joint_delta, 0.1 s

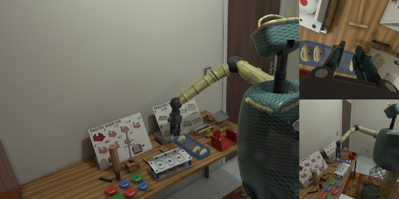R joints 104 14 57 93 109 54 -23, 739 104 145, -2 14 -99, 100 4 -1, 32. Torso joints 742. Base. Camera -506 886 1046, 83 -41 -39, -48 -87 -11

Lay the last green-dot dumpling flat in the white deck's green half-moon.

R470542503481497483427500 B500500500
